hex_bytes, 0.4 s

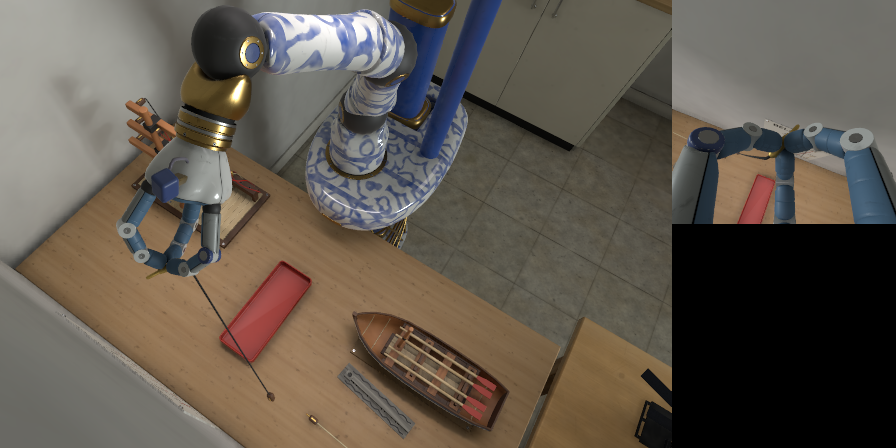R -164 506 207, -30 64 -71, -81 22 54, 6, tips 0 -11 132, 8 5 132, -10 7 132. Base. Camera 1152, 5 88 47, 100 -6 0

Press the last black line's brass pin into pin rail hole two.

7EE7F67EB80F80174FFFF8007F280D81880C8027F3812807800800800
